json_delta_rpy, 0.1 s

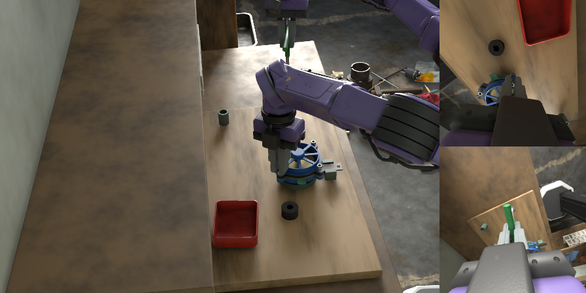R 452 -339 215, 0 0 -100, -99 17 0, 11. L 491 -18 97, 0 0 -100, 87 -49 0, 9. Base. Camera 538 1027 982, 6 -78 -62, -100 -1 -7

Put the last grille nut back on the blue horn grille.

{"right": {"grip": 0.00}, "left": {"position": {"x": -0.4, "y": -0.1, "z": -2.5}, "rotation": {"roll": 0.1, "pitch": 0.3, "yaw": -0.2}, "grip": 0.00}}
